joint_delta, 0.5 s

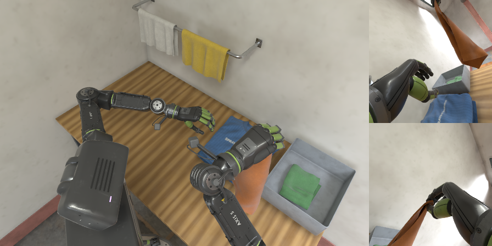R joints 89 13 -42 117 17 -96 47, 501 -18 1378, 80 18 -57, 56 12 82, 0, tips 16 44 122, 21 60 125, 4 59 125, -12 54 121, -27 55 109. L joints 128 95 -132 124 143 -9 -58, 463 261 1104, 56 -45 -69, -55 42 -72, 39, tips 15 -20 124, 21 -74 125, 4 -74 125, -12 -74 122, -28 -76 109. Torso joints 435. Base. Camera 145 -317 1924, 23 60 -76, 93 -36 0

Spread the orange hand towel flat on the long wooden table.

R502499500503500496501499t501512495i499489496m500495498r500500500l500500500 L496505506503493498506501t500500500m500500500r500501500l500500500 B462583608
